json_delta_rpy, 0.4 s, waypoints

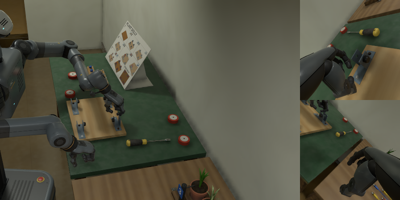R 491 -371 943, 1 0 -100, 87 49 0, 37, tips 17 9 123, 27 83 125, 6 44 75, -13 40 66. L 598 69 856, 1 0 -100, -98 22 -1, 10, tips 17 -27 108, 26 -64 109, 6 -44 74, -13 -40 67. Base. Camera 644 -1416 2022, 7 81 -58, 100 -2 9

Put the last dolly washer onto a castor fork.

{"right": {"position": {"x": -0.1, "y": -0.1, "z": 0.0}, "thumb": {"thumb_x": -0.1, "thumb_y": 0.1, "thumb_z": 0.0}, "index": {"index_x": -0.3, "index_y": -0.2, "index_z": 0.0}, "middle": {"middle_x": 0.0, "middle_y": 0.0, "middle_z": 0.1}, "ring": {"ring_x": -0.2, "ring_y": 0.4, "ring_z": -0.3}}, "left": {"position": {"x": 0.0, "y": -0.1, "z": 34.3}, "rotation": {"roll": 0.0, "pitch": 0.1, "yaw": 0.0}, "thumb": {"thumb_x": 0.1, "thumb_y": 0.7, "thumb_z": 0.0}, "index": {"index_x": 0.2, "index_y": 0.1, "index_z": 0.0}, "middle": {"middle_x": 0.0, "middle_y": 0.0, "middle_z": 0.1}, "ring": {"ring_x": -0.2, "ring_y": 0.0, "ring_z": 0.1}}}
